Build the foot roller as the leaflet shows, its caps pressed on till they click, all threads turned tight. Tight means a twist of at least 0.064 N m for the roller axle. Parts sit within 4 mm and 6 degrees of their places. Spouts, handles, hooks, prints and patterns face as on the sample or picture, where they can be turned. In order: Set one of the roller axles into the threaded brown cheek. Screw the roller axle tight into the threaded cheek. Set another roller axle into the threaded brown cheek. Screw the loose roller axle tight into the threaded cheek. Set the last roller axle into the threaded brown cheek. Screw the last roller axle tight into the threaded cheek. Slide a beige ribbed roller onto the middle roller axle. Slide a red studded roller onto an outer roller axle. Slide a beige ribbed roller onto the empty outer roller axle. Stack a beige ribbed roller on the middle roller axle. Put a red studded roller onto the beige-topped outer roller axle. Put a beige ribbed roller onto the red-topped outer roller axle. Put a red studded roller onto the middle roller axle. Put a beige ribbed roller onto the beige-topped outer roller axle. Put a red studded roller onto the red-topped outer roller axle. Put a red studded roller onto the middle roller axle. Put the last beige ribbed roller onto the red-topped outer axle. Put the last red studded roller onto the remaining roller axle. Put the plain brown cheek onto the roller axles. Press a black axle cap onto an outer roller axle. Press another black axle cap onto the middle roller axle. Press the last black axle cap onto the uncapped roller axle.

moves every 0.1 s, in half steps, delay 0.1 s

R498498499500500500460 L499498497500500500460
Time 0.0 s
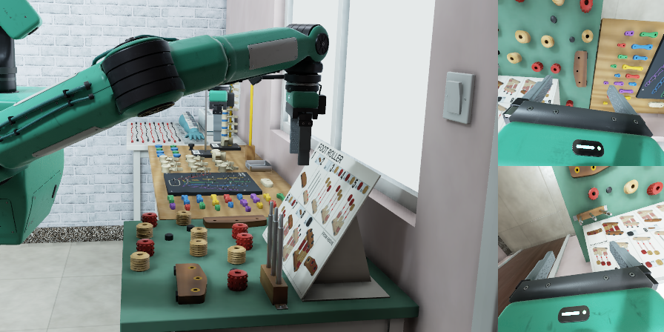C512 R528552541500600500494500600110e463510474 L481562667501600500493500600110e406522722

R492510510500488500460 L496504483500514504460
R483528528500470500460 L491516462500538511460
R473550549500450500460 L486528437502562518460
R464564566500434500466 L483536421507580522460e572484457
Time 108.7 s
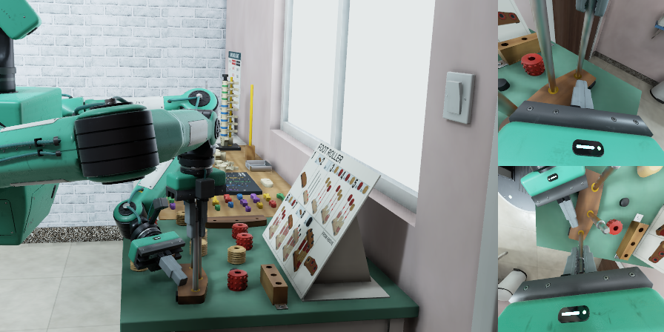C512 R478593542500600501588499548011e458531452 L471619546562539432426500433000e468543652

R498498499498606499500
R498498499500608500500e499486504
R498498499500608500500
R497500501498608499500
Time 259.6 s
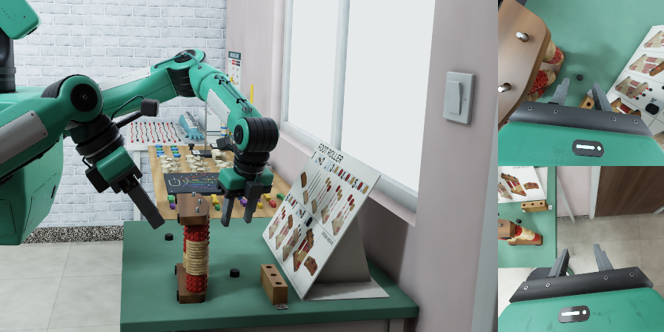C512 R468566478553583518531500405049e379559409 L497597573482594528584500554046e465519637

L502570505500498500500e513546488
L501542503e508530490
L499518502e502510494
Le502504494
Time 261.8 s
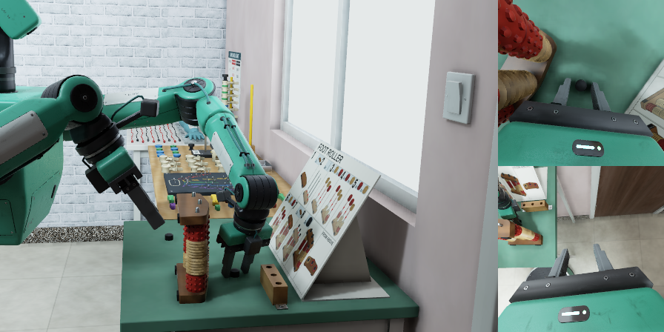C512 R468566478553583518531500405049e379559409 L497624574481594529583500556040e469535634

hold
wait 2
L500480500498502499500e497486497
L504458495498506499500
L510436478498518499500
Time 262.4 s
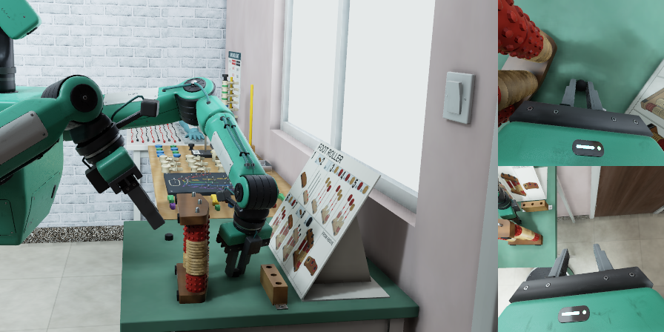C512 R468566478553583518531500405049e379559409 L497623574481594529583500555021e469534634

L517424461500532500500
L524418447500544500500e491470445
L529414440500550500500e488468436
L531414437500554500500e484470434
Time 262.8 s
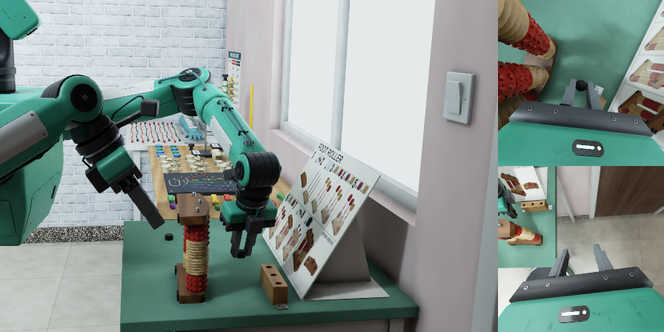C512 R468566478553583517531500405049e380559409 L501609566487594531593500537021e467527628

L525418441501554498500e484474440
L506420451501556498500e483468459
L484424464500558500500e482458485
L454430480500562500500e481446510
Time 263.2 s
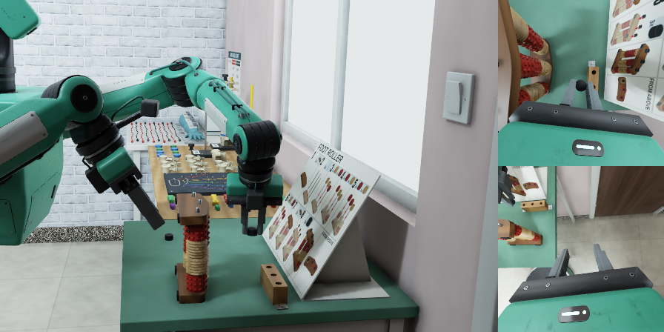C512 R468566478553583518531500405049e380559409 L505592554501594534600500498021e464520617

L428436492498566499500e481442533
L419440499498564499500e482446542
L423444500499558502500e483454539
L442458499501544503500
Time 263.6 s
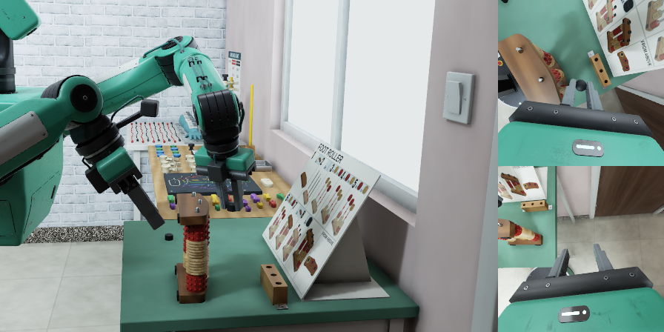C512 R468566478553583518531500405049e380559409 L493578551517594530588499453021e460508623

L463476501502528501500
L482490502500512500500
L493496502
hold
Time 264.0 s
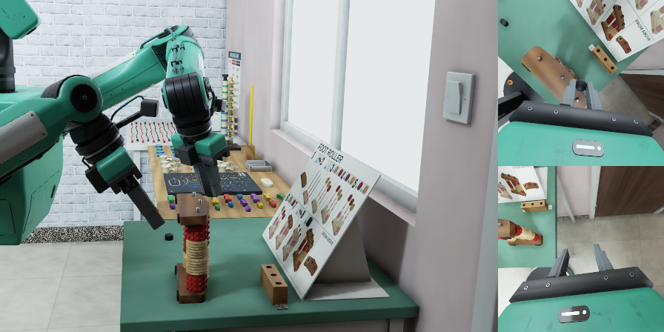C512 R468566478553583518531500405049e380559409 L484573550523594526575500434021e458503627

hold
hold
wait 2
L485500488
L474500473
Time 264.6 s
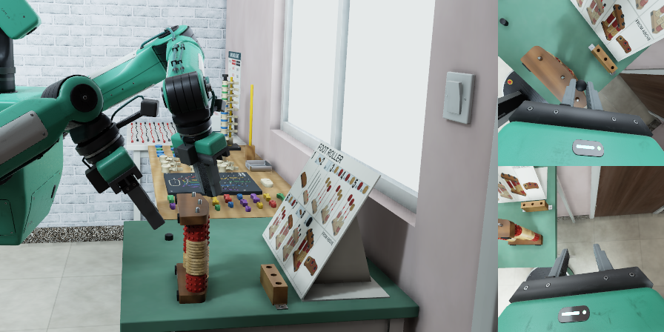C512 R468566478553583518531500405049e380559409 L484572550523594526575500434021e458503627

L468504466
L469508469
L479512481
L490514492
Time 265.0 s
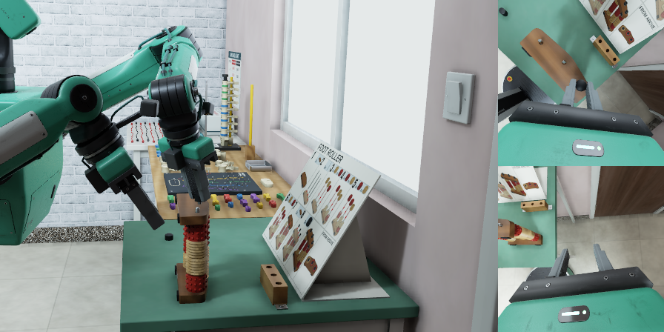C512 R468566478553583518531500405049e380559409 L478574543523594526575500434021e457504622

L496516499
L497518501e502506494
L497518503
L499516504
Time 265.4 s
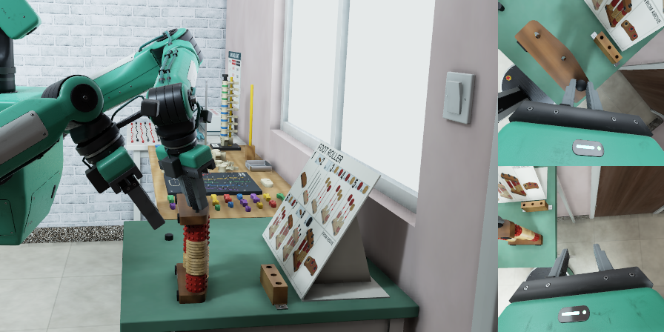C512 R468566478553583518531500405049e380558409 L478577543523594526576500434021e458505620

L499516502
L499518502
L499520502
L499520504
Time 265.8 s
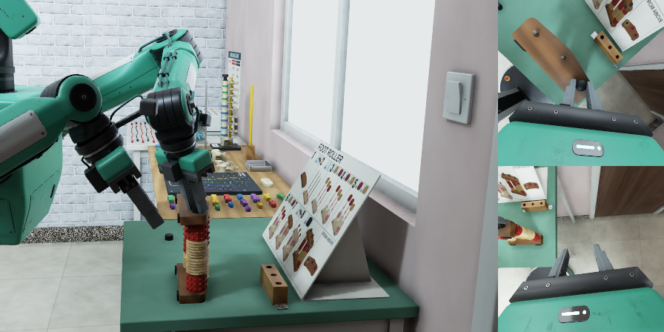C512 R468565478553583518531500405049e380558409 L478579543524594526576499435021e458506619

L500522504
hold
hold
hold
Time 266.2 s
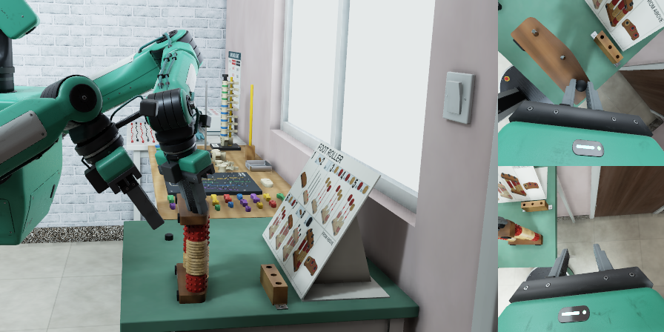C512 R468566478553583518531500405049e380558409 L478580543524594526575499434021e458506619

L499512504
L497506501
L497502501
L497500501499500502510
L497498501
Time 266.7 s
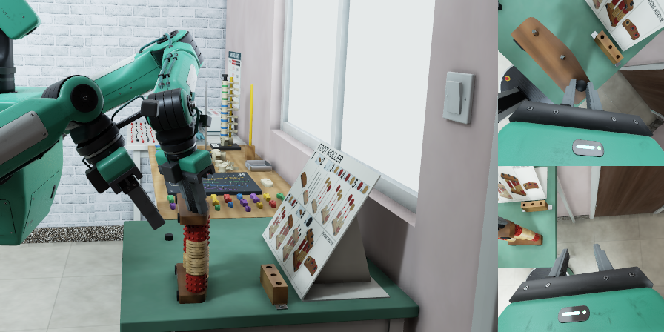C512 R468566478553583518531500405049e380558409 L478580543523594526576500434024e458506619

hold
hold
hold
hold
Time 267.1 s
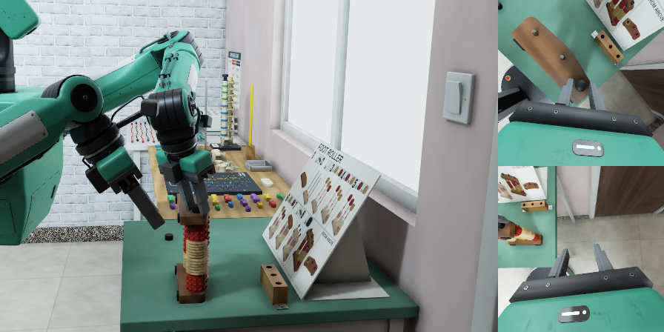C512 R468566478553583518531500405049e380558409 L478580543523594526576500434031e458506619

hold
hold
L498480506
L498460512e490480509
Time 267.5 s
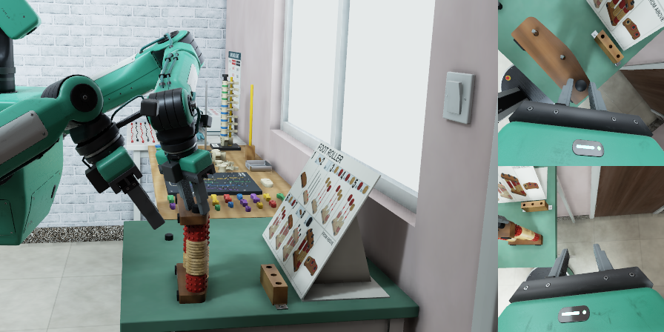C512 R468566478553583518531500405049e380558409 L478579543522594526576500434031e458506620

L495446530500498500500e487470529
L490442554500496500500e487468551
L489444579500494500500e487468574
L488452594500494500515e485472589
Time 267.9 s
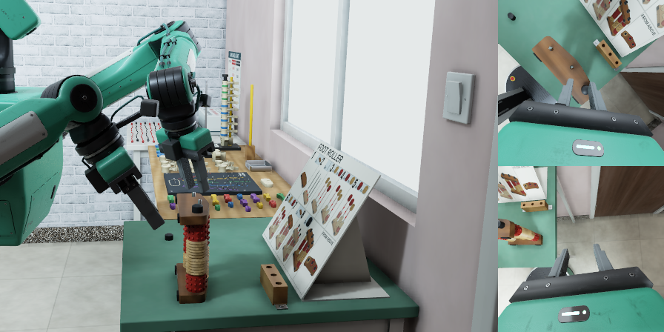C512 R468566478553583518531500405049e380559409 L477569550522594526577500436031e456501626

L486474599500494500500e487482591
L486498599500492500500e489494590
L486526599502492501500e493508585
L486544598502494501500e496518584
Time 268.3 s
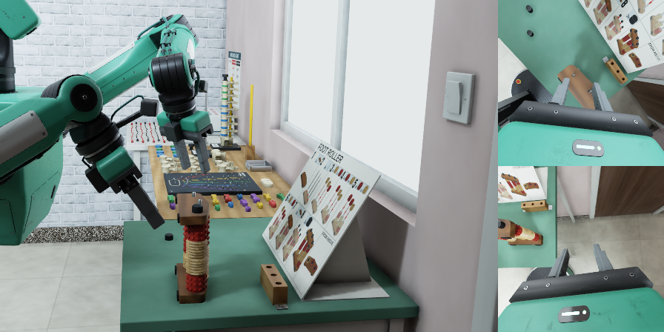C512 R468566478553583518531500405049e380559409 L474565571521594527580499440046e453496645

L486554598500494500500e495524581
L486558598500494500500e492526583
L484558599501492503500e488530581
L484556597501492503500e485532580
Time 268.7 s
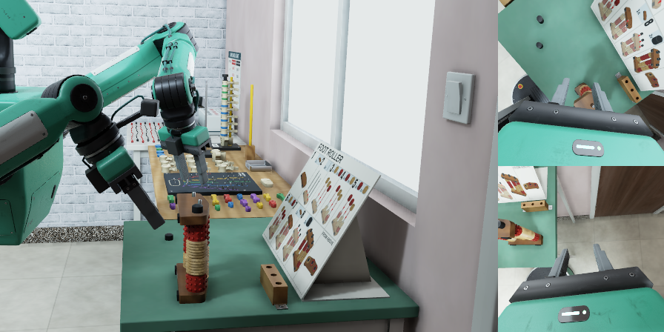C512 R468566478553583518531500405049e380559409 L472577591520594528582499443046e451501663

L487554596500494500500e480532580
L485556595500494500500e477534581
L484558597500494500500e472536579
L486558599500494500500
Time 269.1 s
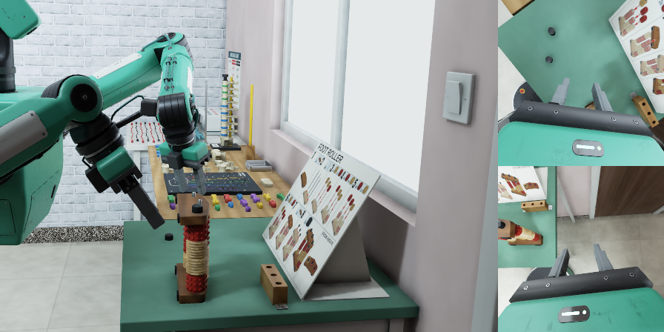C512 R468566478553583518531500405049e379559409 L469589611518594529585500447046e447507681

L486554598500494500500
L484556597502492501500
L485556595502492501500
L485556595500494500500e445542571
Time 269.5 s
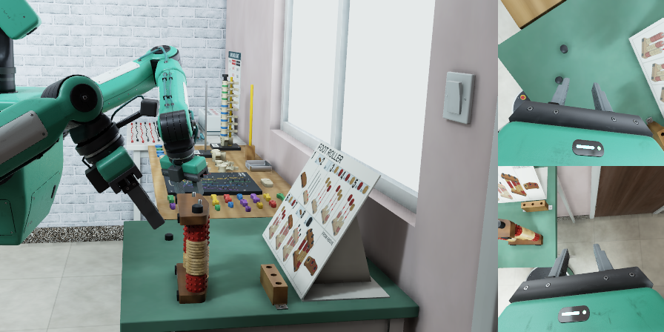C512 R468566478553583518531500405049e379559409 L467599628517594529587500451046e438516698

L486554593500494500500e442542568
L487548585500494500500e441552565
L491536563e455558549
L493524540
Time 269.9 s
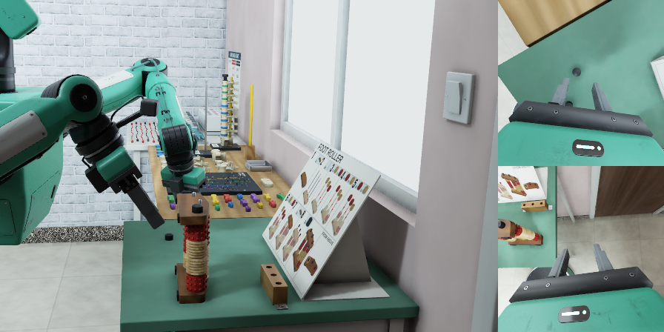C512 R468566478553583518531500405049e379559409 L464612649515594530589500455046e426526713

L497510518501498498500
hold
L498498499
hold
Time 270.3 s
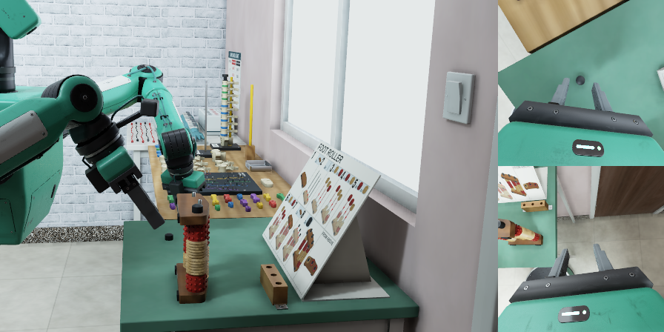C512 R468566478553583518531500405049e379559409 L464614653515594530590500456046e422531717

L497498501
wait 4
L500498500
hold
hold
L498500499
hold
L497502501
L499516504
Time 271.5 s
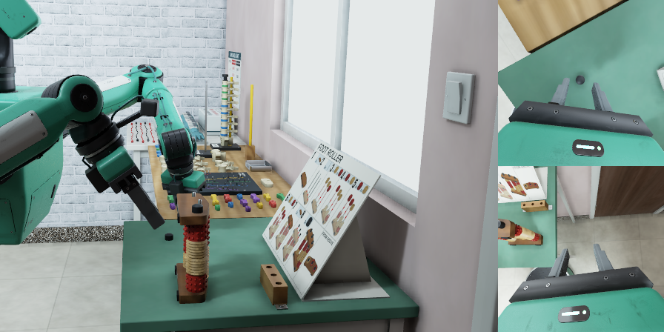C512 R468566478553583517531500405049e379559409 L464614652515594530590500456046e422531717

L500532506
L502542507
L502542507e509530499
L500532504e506532500
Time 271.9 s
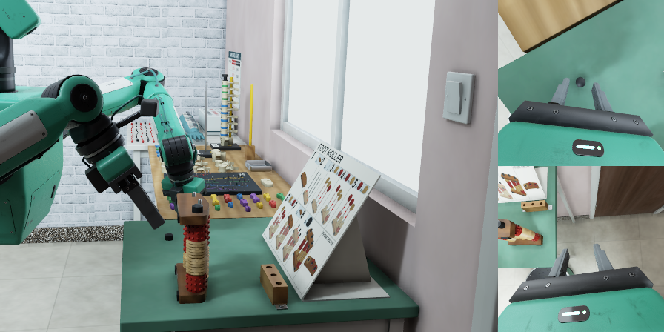C512 R468566478553583518531500405049e379559409 L465620653515594530590500456046e423534717

L499520502500500500500e504526501
Le503516499
hold
hold
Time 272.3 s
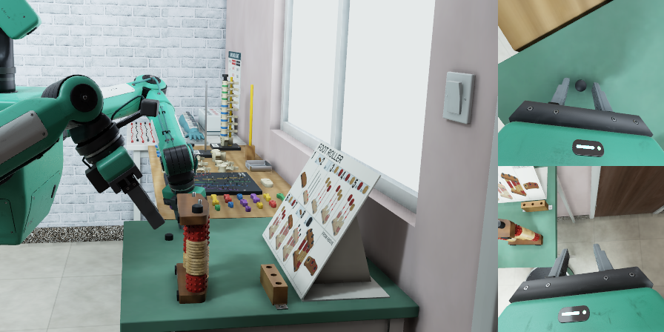C512 R468566478553583517531500405049e379559409 L465625654515594531590500456046e424539717

L497498501500500500460
L497500501500500500460
L497500501500500500460
hold
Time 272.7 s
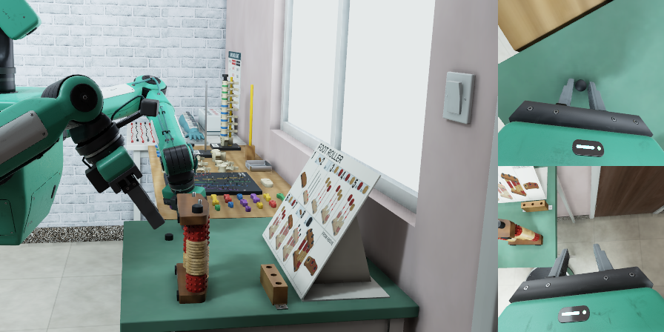C512 R468566478553583517531500405049e379559409 L465625654515594531590500456029e424539717

hold
hold
L498480495
L497460486500502500500
L497444463501508498500
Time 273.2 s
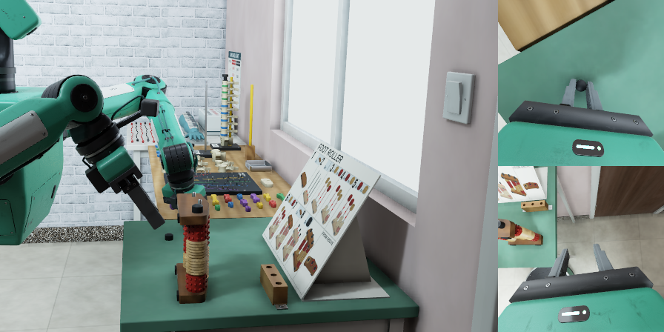C512 R468566478553583517531500405049e379559409 L465622653515594531590500456021e424539717

L496438437501510498500
L496436415500514500500
L496438404500516500500e565454435
L495440402500516500500e566454429
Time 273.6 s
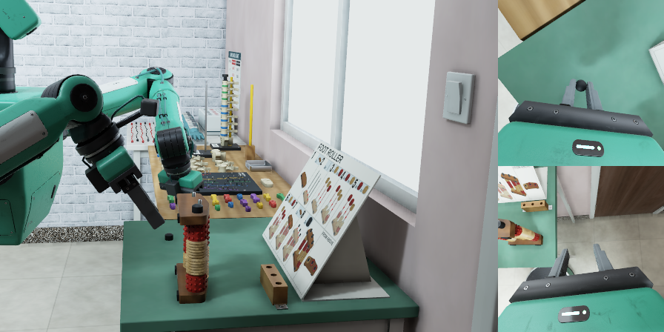C512 R468566478553583517531500405049e379559409 L464610639518594530586500448021e431532711

L495438402498514499500e560452422
L493438401497514501500e554454420
L493440401500516500500e550452414
L493440401500516500500
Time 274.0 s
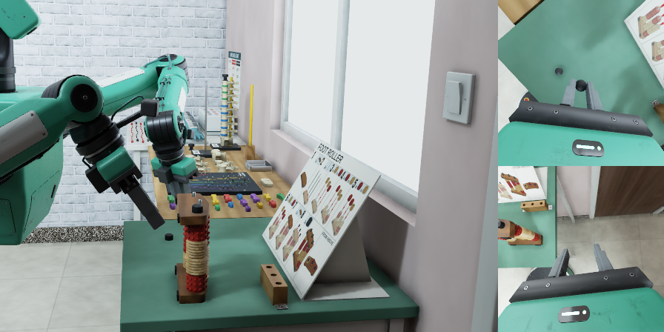C512 R468566478553583517531500405049e379559409 L463597618521594527580500439021e444522695

L494440404500516500500
L494438404498516499500
L495440402498516499500
L495440402498516499500e521462412
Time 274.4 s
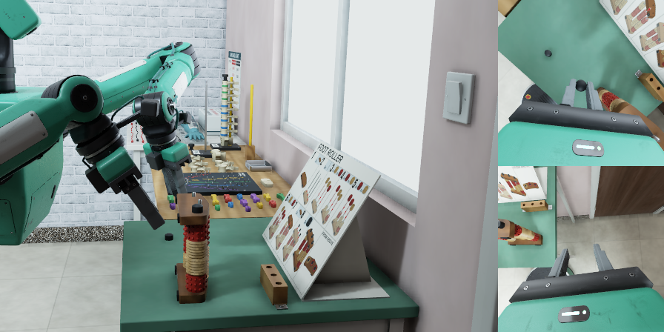C512 R468566478553583517531500405049e379559409 L462586600524594526573500432021e452513676

L497442400500516500500e517464410
L510452401500516500500e515474411
L524468404500516500500e518490415
L539482408498516499500e518502419
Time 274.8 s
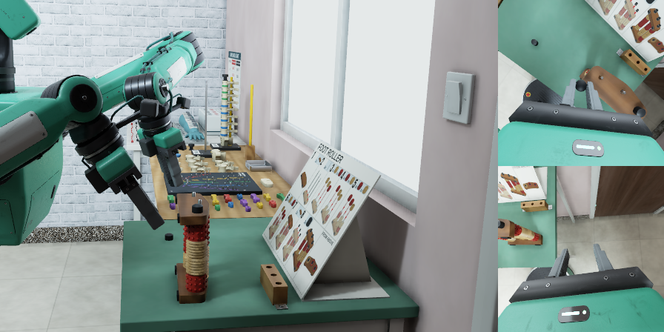C512 R468566478553583517531500405049e379559409 L463574576526594522563501423021e456506657

L547494415498514499500e518510425
L539500438498510499500
L525500462499506497500
L510498485499504497500
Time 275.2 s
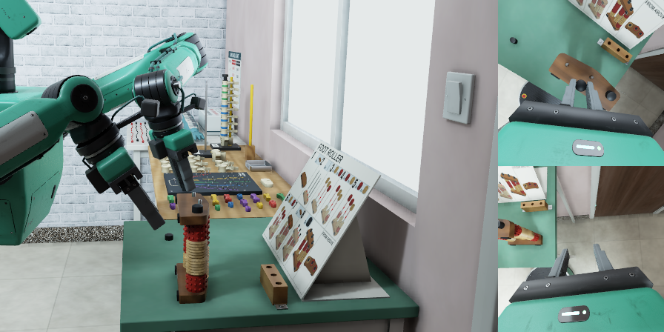C512 R468566478553583518531500405049e380559409 L471573560528594520557501418021e459507642

L501498496
hold
hold
hold
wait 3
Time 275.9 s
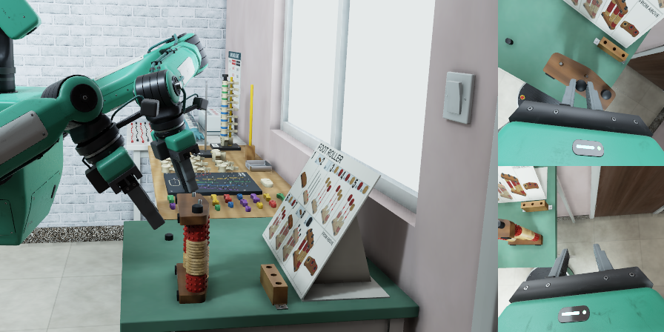C512 R468566478553583518531500405049e380559409 L472573559529594519555500417021e460507640

hold
L499498504
hold
L497498503
L497498503
hold
L499498502
L513502501
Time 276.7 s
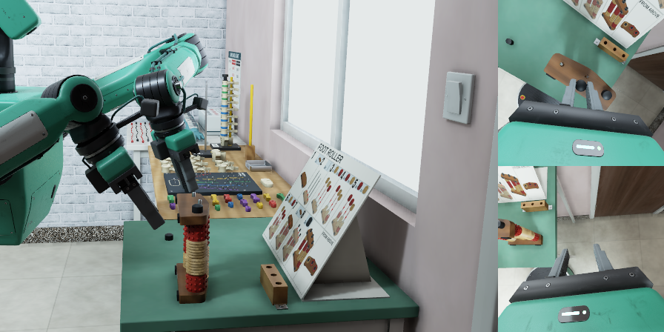C512 R468566478553583518531500405049e380559409 L472573559529594519556500417021e460507641

L523506500
L523510500
L516514502
L508516501
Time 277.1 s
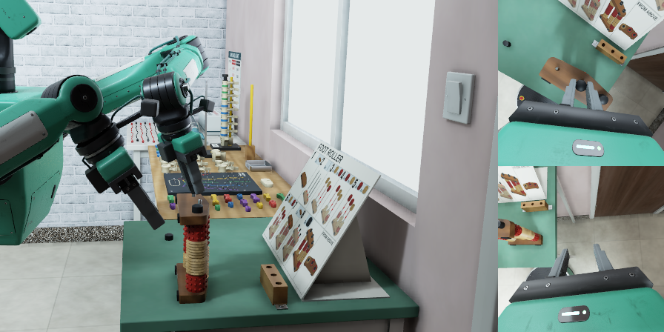C512 R468566478553583518531500405049e380559409 L476574559529594519556500417021e460509641

L502518501
L497518501
L499518504
L499518504
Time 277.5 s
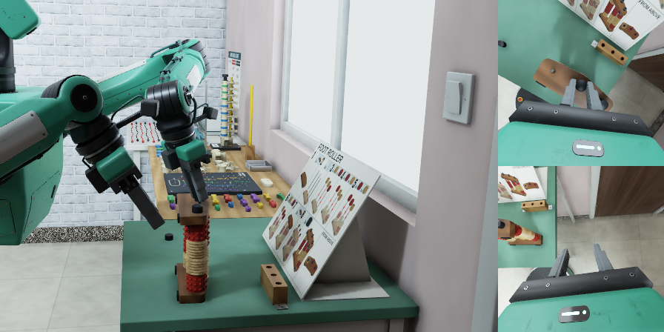C512 R468566478553583518531500405049e380559409 L478577559529594519556500417021e462511640

L499518504
L499520504
L499522504e503508497
Le503508499
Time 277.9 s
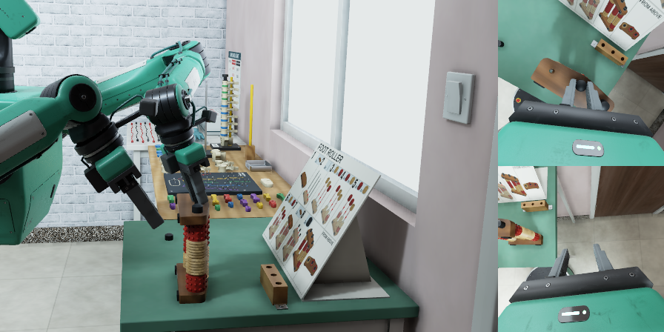C512 R468566478553583518531500405049e379558409 L478579558530593519556499417021e462512640

L499520504
hold
hold
L499512504
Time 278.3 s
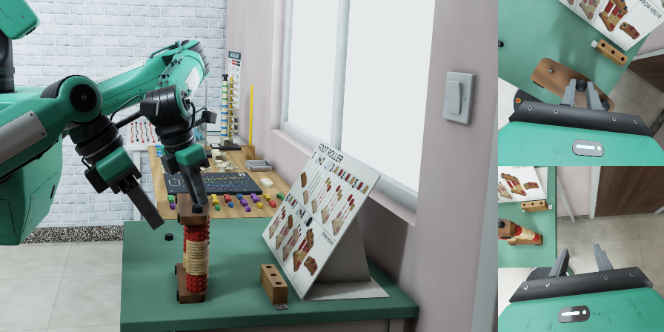C512 R468566478553583518531500405049e380559409 L478579558530593519556499417021e462512640

L497506503
L497502503
L497500503499500502510
hold
hold
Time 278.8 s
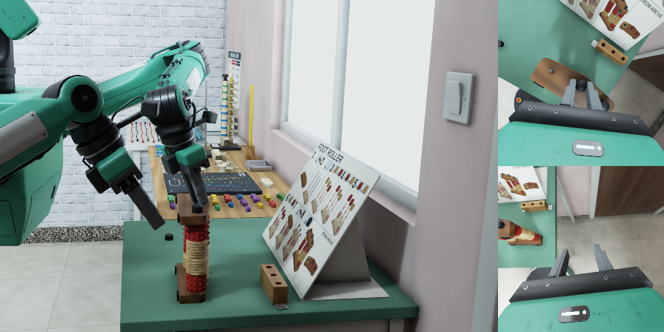C512 R468566478553583518531500405049e380559409 L478579559529594519556500417022e462512640

hold
hold
hold
L497480503
L495460509500498500500
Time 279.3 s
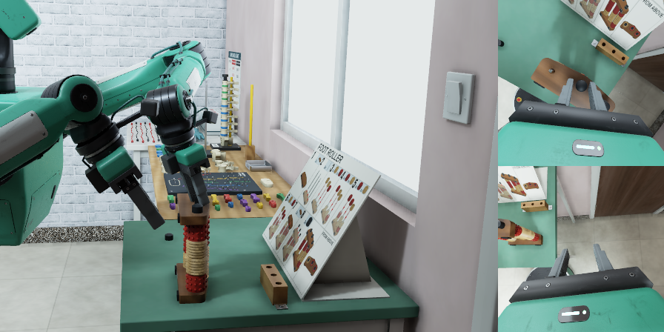C512 R468566478553583518531500405049e380559409 L478579559529594519556500417031e462512640

L490442526500492500500
L485436546500486500500e479464537
L477440566500482500500e476464553
L472456579500478500515e474472563
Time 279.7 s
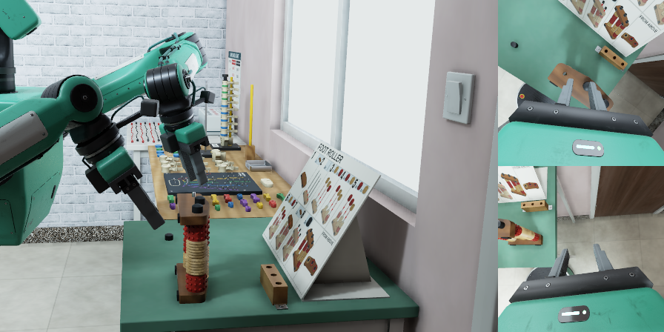C512 R468566478553583518531500405049e380559409 L476568565527594521561500421031e459507645

L470492583500476500500e481492566
L471526581500474500500e489508562
L471554581501474503500e494520560
L471566581501476503500
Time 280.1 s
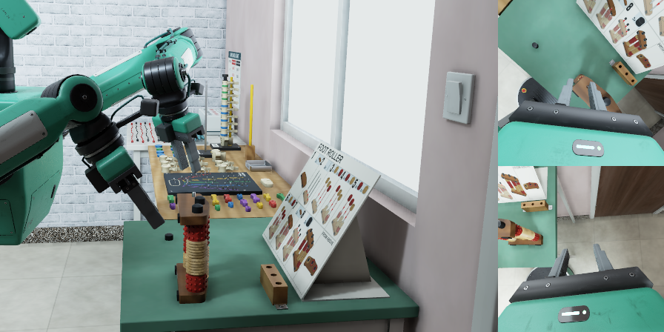C512 R468566478553583518531500405049e379559409 L470568582524594525574499433031e454504659

L469570580500476500500
L469568580500476500500
L469570580500476500500
L470570578500476500500e486534559
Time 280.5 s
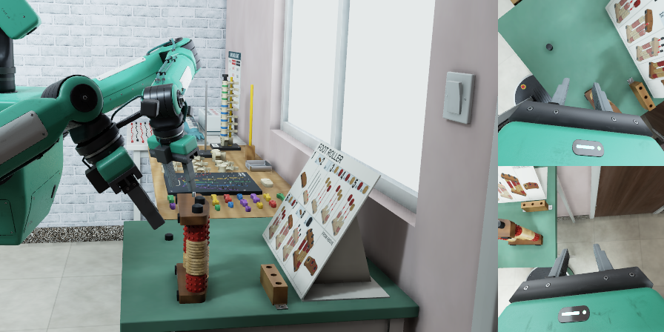C512 R468566478553583518531500405049e379559409 L464583598518594529585500447046e453510672

L470570578500476500500e483536560
L470568578500476500500e482538559
L469568580500476500500e478544564
L469570580500476500500e473544558
